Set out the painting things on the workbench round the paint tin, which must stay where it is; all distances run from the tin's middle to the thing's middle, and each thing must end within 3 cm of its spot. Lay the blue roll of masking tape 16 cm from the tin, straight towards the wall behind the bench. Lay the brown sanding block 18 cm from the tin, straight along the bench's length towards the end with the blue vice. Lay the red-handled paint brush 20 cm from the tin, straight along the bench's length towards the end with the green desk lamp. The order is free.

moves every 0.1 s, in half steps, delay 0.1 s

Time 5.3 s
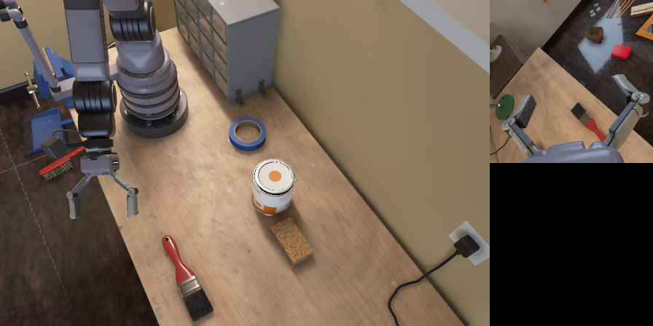C557 R450651316510556417403525506092

hold
R510506520504498500500
R523514549509496499500
R536526574514496501500
R542536589520494502500
R545544594524492502500
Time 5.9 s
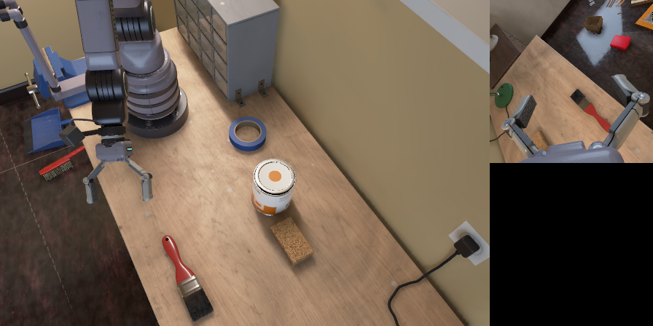C557 R455655328511562422403525505092

R544548595524490502500
R545550594525490503500
R545550594528490504500
R544550592528488504500
R543550593527488502500
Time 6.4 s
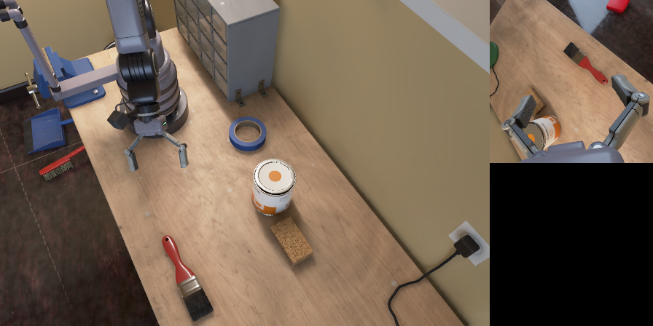C557 R468669355516580442402521502092

R544552592528488504500
R544552592530490503500
R544552592533488504500
R542550589534486505500
R542550589533484508500
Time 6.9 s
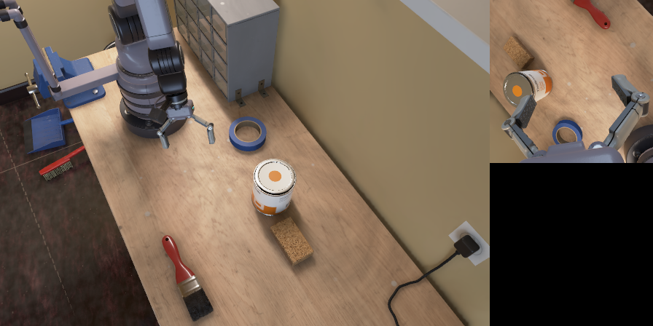C557 R479683379518593467402517496092

R541548587534484510460
R541550587533484513500
R542550589529484513500
R543552591522484513500
R542554589514486512500
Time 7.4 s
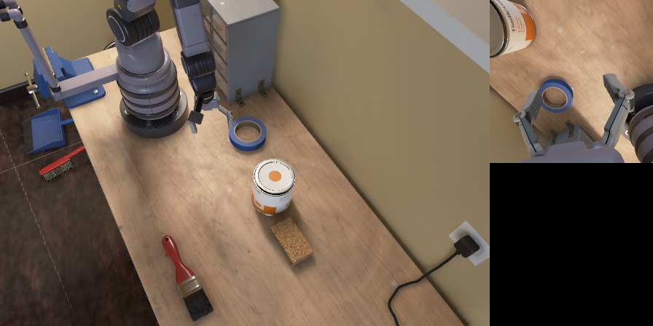C557 R489697403509599495401508485068

R543556586506486513500
R544556584497488511500
R537556573486490508500
R531554559477496505500
R520540537478498502500
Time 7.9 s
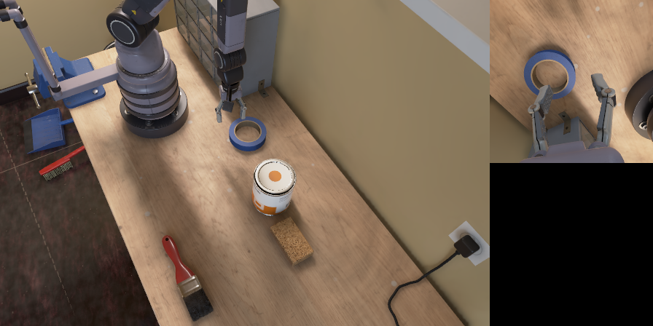C557 R499712424500599488403497477052

R510518517
R502504503
hold
hold
R500504500
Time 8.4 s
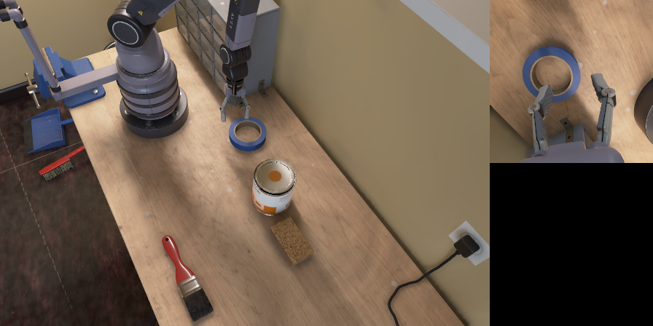C557 R500714426500599483403496476052

R494534501
R490568503499500498500
R490582503500500496500
R495580503500498493484
R497564499
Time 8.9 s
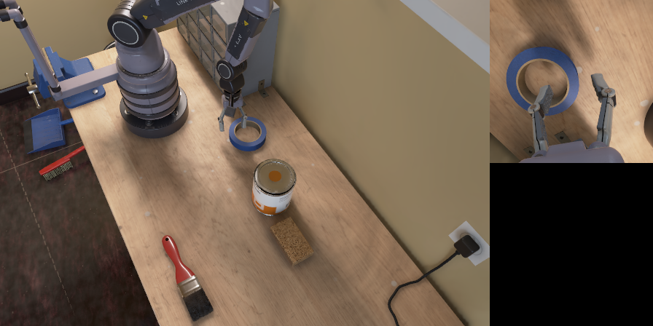C557 R498728426502599483403498476052

R499544498501500497460
R502524499499500498460
R502510499499500498460
hold
hold
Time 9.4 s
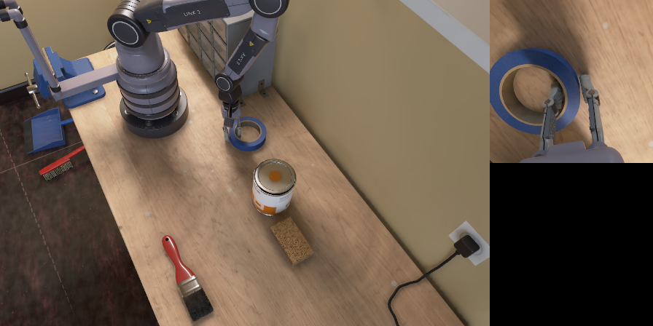C557 R498737426505598483403500476017

hold
R500482500501500502500
R500464500
R502446499504498500500
R503442498507498500500
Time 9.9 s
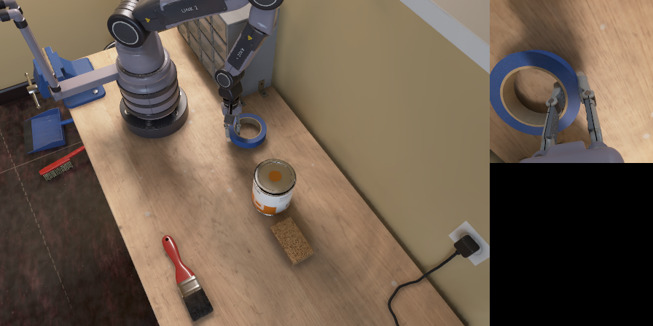C557 R499730426504599484403500475016

R503460498505498501500
hold
hold
hold
R516468488504494495500
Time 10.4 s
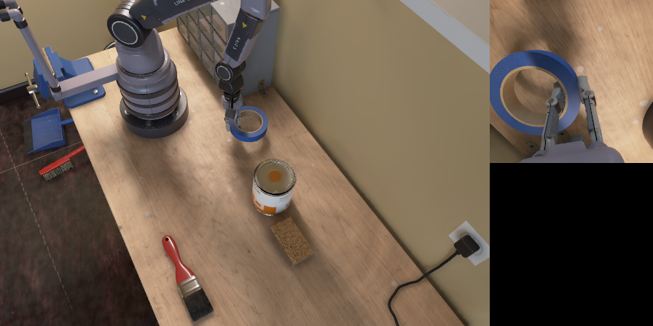C557 R499725426504599487403500474016

R535440477511486491500
R556438461510478489500
R573456451506476491500
R582472443501478495500
R585482439499482498500
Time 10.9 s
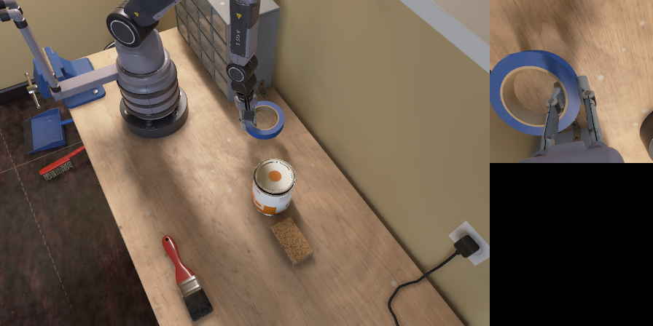C557 R514713415512599495410508458016

R587490438494482501500
R588496437492482502500
R588500437489482505500
R588502440488484503500
R584514442488488500500
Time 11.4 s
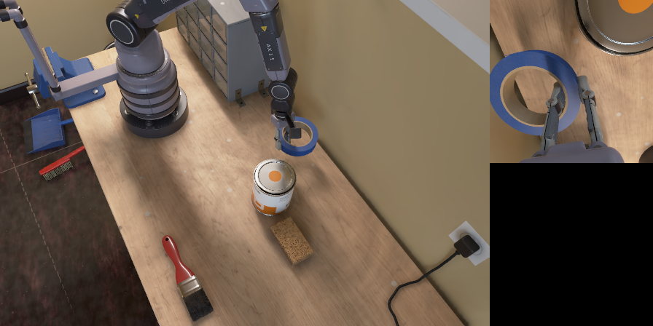C557 R535712401510599490417503445016

R579532445493492500500
R562558456
R544578469499498498500
R525582480
R514572489
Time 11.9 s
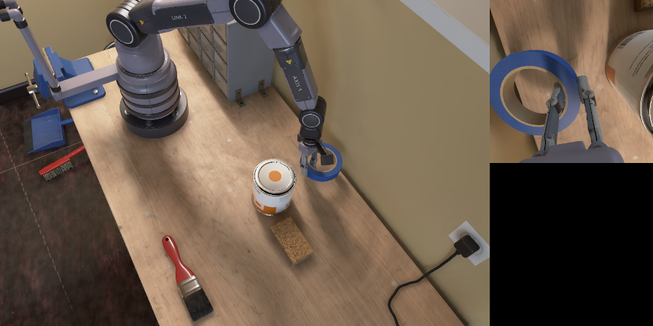C557 R552727389510598486420500440016

R509556495
R503540498500500500500
R500522500
R500506500
hold
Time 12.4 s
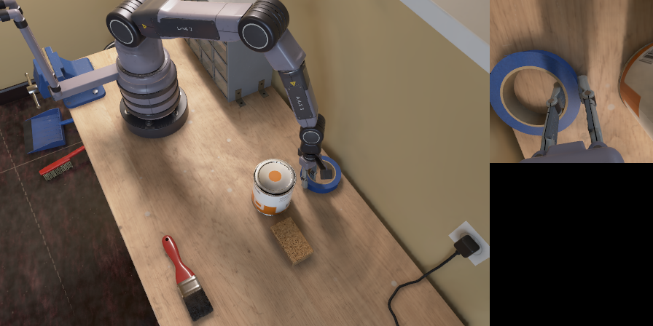C557 R553737388511598486420500441016

hold
R500500500500500500529
hold
hold
hold
hold
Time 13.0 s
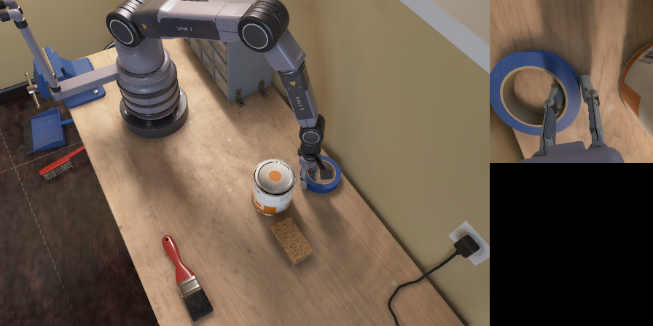C557 R553737388511598486420500441027

hold
hold
hold
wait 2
R504466495
R511434487
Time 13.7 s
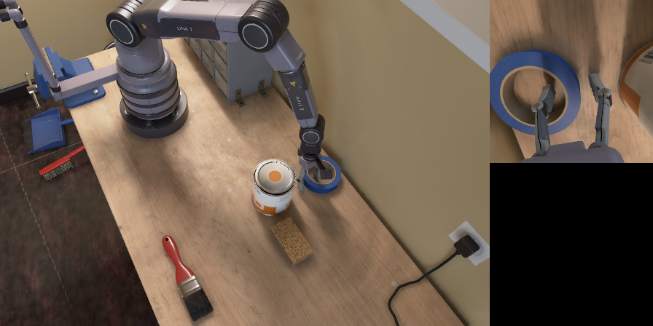C557 R553737388511598486420500441046

R525422468497504499500
R538428447495506496500
R541444424494506494500
R537458410494506494540
R517468401492508495540
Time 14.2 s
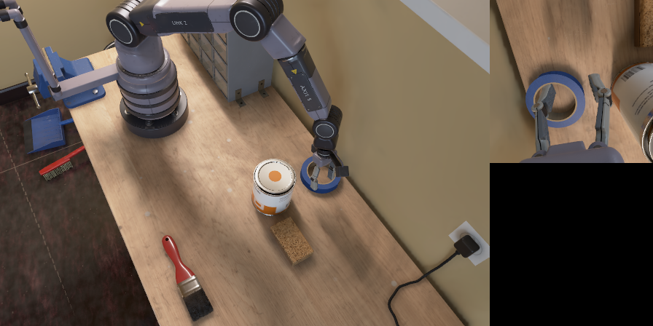C557 R561719375513598482417501444046

R493472399492508495540
R462478406492508495540
R439484418493508497500
R418492438495508499500
R408502455
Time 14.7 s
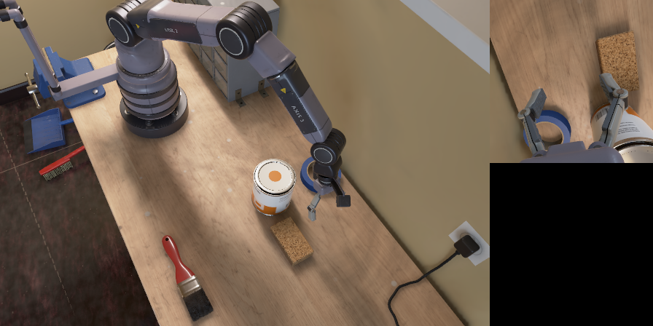C557 R555713353515596476414501449074

R415516472
R434526484500502500500
R463520492
hold
hold
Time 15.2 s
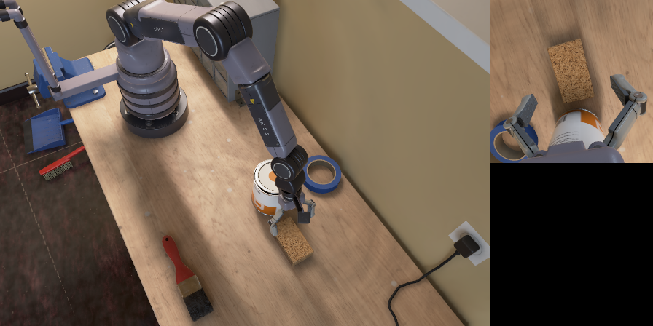C557 R537716345515596475413500452090

hold
R504536500500498500500
R509572499
R511586498500498500500
R509576495500498500490
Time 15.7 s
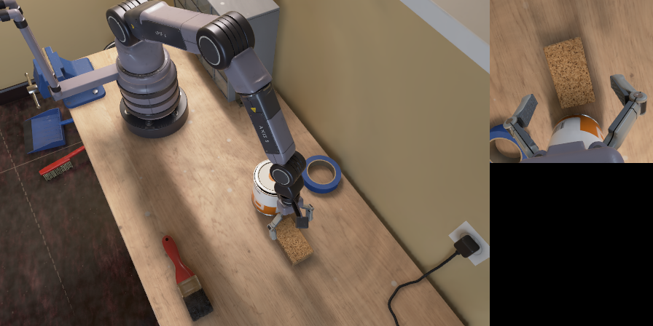C557 R538726345515596475413500451090

R506562494
R503544493500500500460
R502524496500500500460
R501508497500500500460
R502500499500500500460
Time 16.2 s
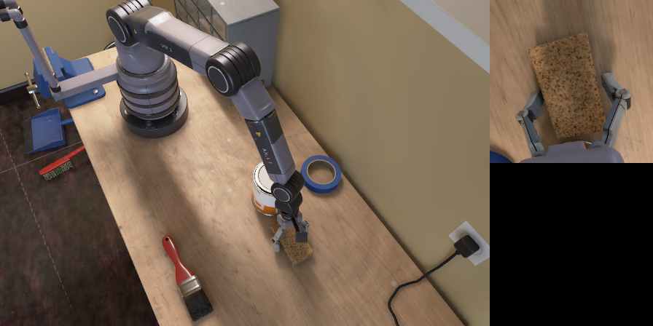C557 R539738344514596475413500450064

R500500500500500500460
R500500500500500500490
R498500501500500500490
R500500500500500500490
R500500500
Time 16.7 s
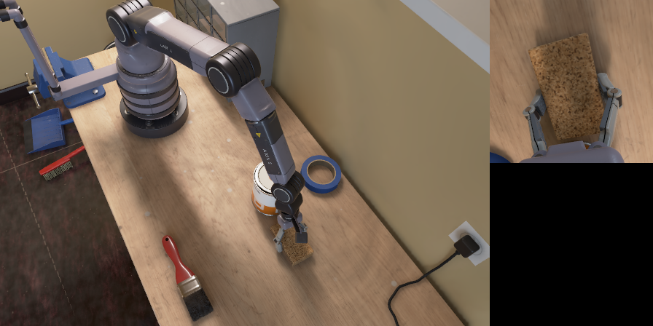C557 R539738344514596475413500450061

hold
hold
R493480500499500498500
R481458500
R460448499
R446452500
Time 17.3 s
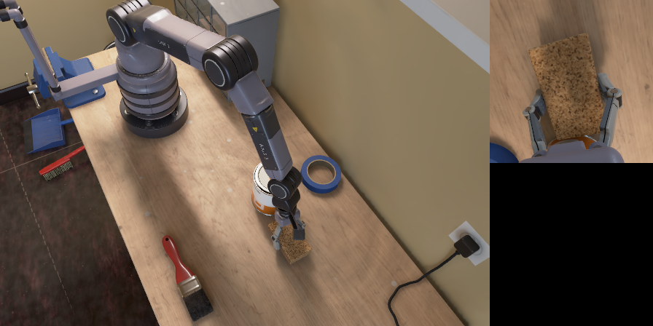C557 R536733344515595475413501450061

R462470499
R486488499
hold
hold
R463490501500498500500
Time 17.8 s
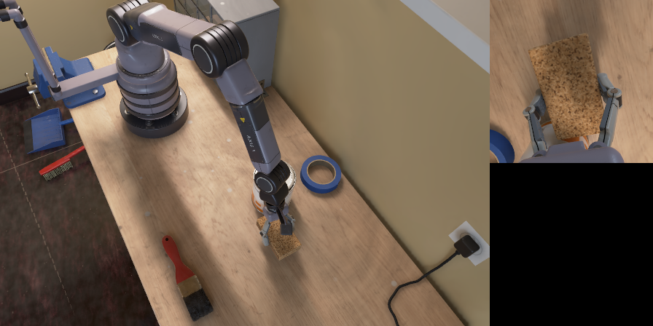C557 R530727344515596475413501450061

R423480504
R399478510
R394484518
R393490528503498501500
R397492539
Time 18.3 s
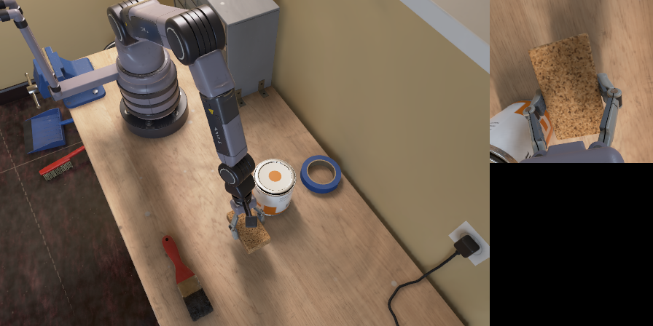C557 R505723347516596475414501449061

R407494554502498499500
R416496570501498497500
R431498584503500498500
R450500596507502496500
R474502604507502496500
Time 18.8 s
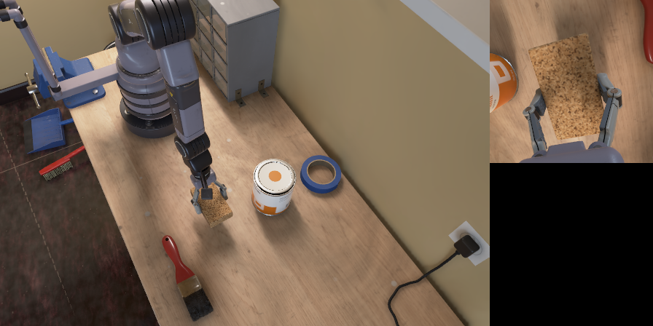C557 R485722366518596478414504449061

R496506610506502499500
R517508609502500503500
R531508605499496505500
R544510600497494507500
R555516595497496507500
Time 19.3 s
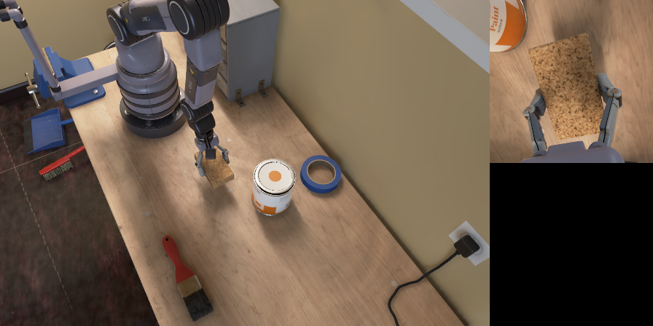C557 R489724392517596479415503448061

R561524589495496503500
R560532580496496500500
R553540564496498498500
R541546548
R527546528
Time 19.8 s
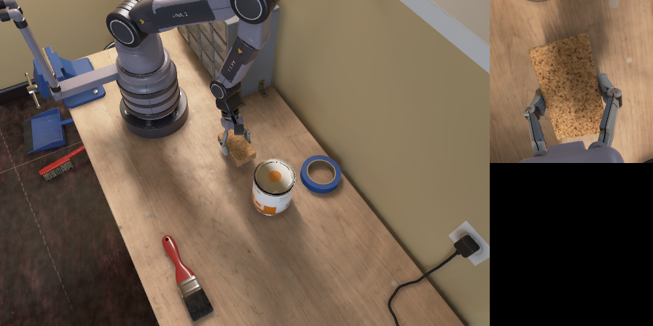C557 R504733413516596475416500446061

R513538513
R505522504
hold
hold
R500502500500500500529
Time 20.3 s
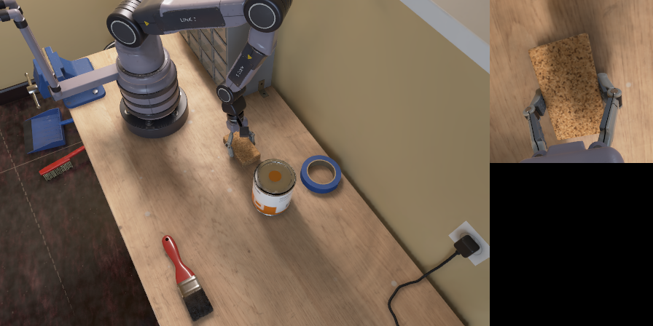C557 R505738415516596476416500446061

hold
hold
hold
hold
hold
